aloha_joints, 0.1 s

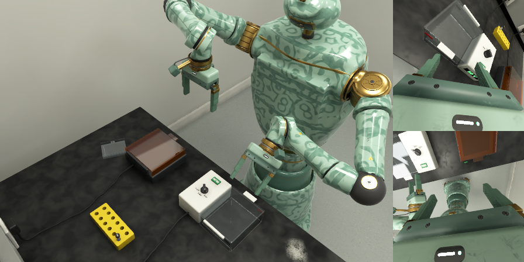R joints 133 30 -101 99 -98 113 -151, 459 -122 279, 0 0 -100, 0 -100 0, 110. L joints 76 34 -89 134 61 -125 167, 474 105 78, 77 0 -64, 33 -86 39, 83. Torso joints 279. Camera 1048 471 922, -51 -52 -68, -72 69 0
[1.332, 0.597, -1.557, 2.347, 1.058, -2.179, 2.914, 0.75, 2.327, 0.532, -1.755, 1.727, -1.710, 1.979, -2.632, 1.00, 0.279]

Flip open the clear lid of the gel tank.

[1.265, 0.598, -1.516, 2.274, 0.952, -2.082, 2.798, 0.75, 2.329, 0.531, -1.754, 1.726, -1.709, 1.981, -2.633, 1.00, 0.279]
